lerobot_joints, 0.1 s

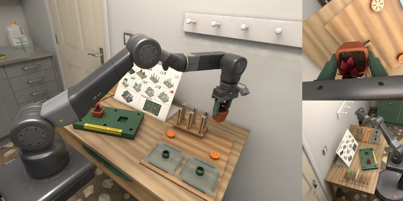R joints 31 66 26 0 89 86, 651 -438 169, 0 0 -100, -88 47 0, 54. Torso joints 488. Base. Camera -89 -568 600, 71 50 -50, 60 -80 4
{"j1.pos": 31.4, "j2.pos": 65.6, "j3.pos": 25.6, "j4.pos": -0.2, "j5.pos": 88.6, "j6.pos": 86.5, "grip.pos": 49, "t1.pos": 488.2, "forward.pos": 0.0, "left.pos": 0.0, "turn_left.pos": 0.0}

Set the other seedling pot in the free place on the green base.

{"j1.pos": 31.3, "j2.pos": 65.0, "j3.pos": 23.8, "j4.pos": -0.1, "j5.pos": 91.2, "j6.pos": 86.3, "grip.pos": 46, "t1.pos": 488.1, "forward.pos": -0.2, "left.pos": 0.0, "turn_left.pos": 0.0}
